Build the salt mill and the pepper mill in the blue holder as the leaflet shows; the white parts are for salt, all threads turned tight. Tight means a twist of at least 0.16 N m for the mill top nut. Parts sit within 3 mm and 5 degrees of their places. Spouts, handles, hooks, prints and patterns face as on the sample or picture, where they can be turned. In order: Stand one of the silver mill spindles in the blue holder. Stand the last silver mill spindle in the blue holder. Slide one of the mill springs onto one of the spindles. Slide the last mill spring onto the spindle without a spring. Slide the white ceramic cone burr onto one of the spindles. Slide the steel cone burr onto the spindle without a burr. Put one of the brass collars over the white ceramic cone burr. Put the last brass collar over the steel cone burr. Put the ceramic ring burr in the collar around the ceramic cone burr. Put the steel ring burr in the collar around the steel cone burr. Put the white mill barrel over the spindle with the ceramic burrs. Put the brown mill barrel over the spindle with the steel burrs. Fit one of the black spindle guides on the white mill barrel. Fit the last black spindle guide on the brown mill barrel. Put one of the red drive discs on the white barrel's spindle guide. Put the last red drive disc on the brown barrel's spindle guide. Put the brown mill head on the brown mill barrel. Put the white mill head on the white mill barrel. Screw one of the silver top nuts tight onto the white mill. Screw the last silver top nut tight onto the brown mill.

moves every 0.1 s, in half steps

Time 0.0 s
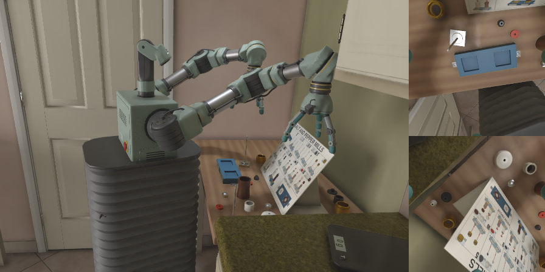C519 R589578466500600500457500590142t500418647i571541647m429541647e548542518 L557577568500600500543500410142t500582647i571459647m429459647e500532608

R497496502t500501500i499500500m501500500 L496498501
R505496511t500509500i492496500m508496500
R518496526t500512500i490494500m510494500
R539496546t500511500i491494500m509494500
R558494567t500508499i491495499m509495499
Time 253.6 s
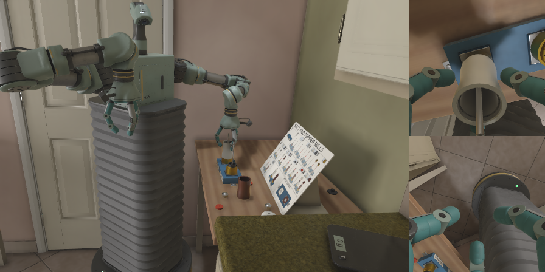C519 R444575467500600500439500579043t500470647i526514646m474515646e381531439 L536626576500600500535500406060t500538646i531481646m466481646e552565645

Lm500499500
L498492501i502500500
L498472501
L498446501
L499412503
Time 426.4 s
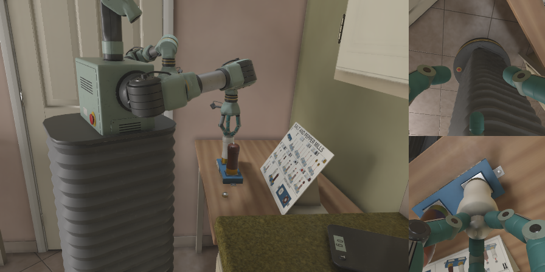C519 R535610576500600500588500547018t500484646i516509646m485508646e535534507 L464575583501600500600499500065t500540646i535480646m465480646e415535629

R499496496500636500500t500520489i474486482m526486483
R499496496500638500500t500522487i471484479m529485480e501518504
R498496497500638500500t500523486i470484478m530484478
R499496496500638500500
R499496496500638500500m529484479
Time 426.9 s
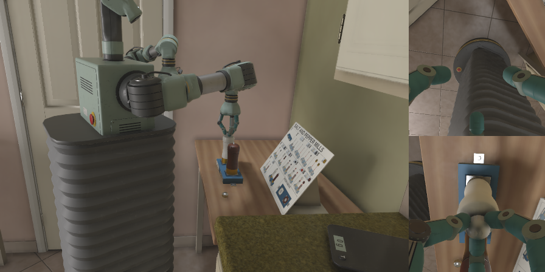C519 R535610576500600500589500455017t500484645i516509646m486508646e535536506 L464575583501600500600499500065t500540646i535480646m465480646e415535629

R499496496500636500500
R498496497500638500500
R498496497500638500500
R498496497500638500500
R499496496500638500500
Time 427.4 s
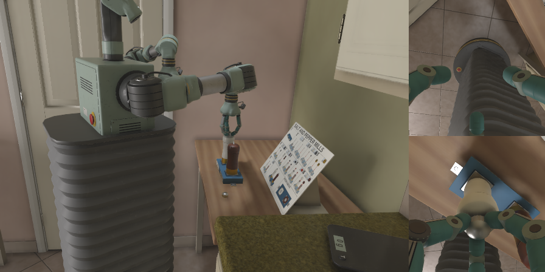C519 R535610576500600500514500401017t500484645i516509646m486508646e536538506 L464575583501600500600499500065t500540646i535480646m465480646e415535629

R499496496500638500500
R499496496500638500500
R498496497500636500500
R498496497500636500500
R498496497500638500500
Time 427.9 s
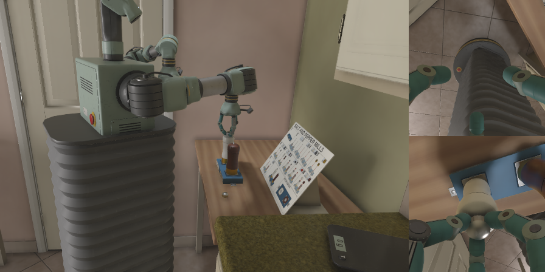C519 R535610576500600500427500432017t500484645i516509646m486508646e536540506 L464575583501600500600499500065t500540646i535480646m465480646e415535629

R499496496500638500500e499520503
R499496496500638500500
R499496496500638500500
R497496495500638500500
R497496495500638500500
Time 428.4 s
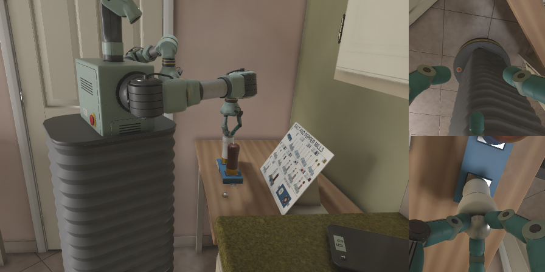C519 R535610576500600500402500522017t500485645i516509646m486508646e537543505 L464575583501600500600499500065t500540646i535480646m465480646e415535629

R499496496500638500500t500522487i470483477m530485479
R499496496500636500500e498526504 Le501502502
R499496496498636501500
R498496497500638500500
R498496497500638500500
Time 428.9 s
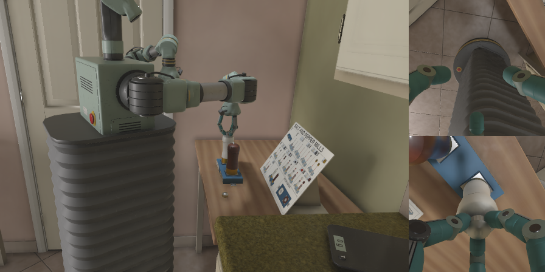C519 R535610576500600500462500592017t500484645i516508646m486509646e537547505 L464575583500600500600500500065t500540646i535480646m465480646e415535629

R498496497500636500500
R498496497500602500500
R499496496500562500500
Rt500521488i470485478m527485481
Rt500515493i476489486m521489488
